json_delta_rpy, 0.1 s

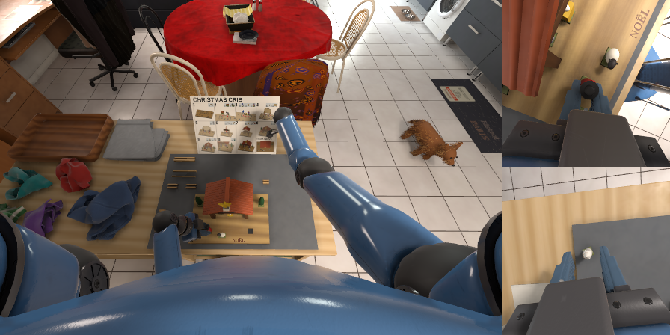R 663 -214 130, 3 -40 -92, -100 -8 0, 41. L 292 188 57, 10 -40 -91, -97 -25 0, 19. Base. Head 0 60. Camera 97 0 910, 50 0 -87, 0 -100 0

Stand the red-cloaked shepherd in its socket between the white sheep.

{"left": {"position": {"x": -0.3, "y": 0.0, "z": -2.4}, "grip": 0.00}}
